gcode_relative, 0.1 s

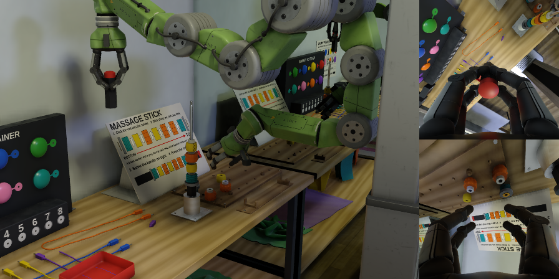R 495 -300 870, 62 -33 -71, 48 88 2, 54, tips 18 -35 147, 18 35 147, -18 34 147, -18 -35 147. L 635 88 1177, 0 0 -100, -84 -54 0, 0, tips 18 7 146, 18 -7 146, -18 -9 145, -18 6 145. Base. Camera -235 1155 1414, 45 -85 -28, -88 -47 0

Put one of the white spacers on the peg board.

T1 G91 G1 X-4.9 Y17.0 Z14.9 A-0.4 B-1.3 C2.0 S53.7
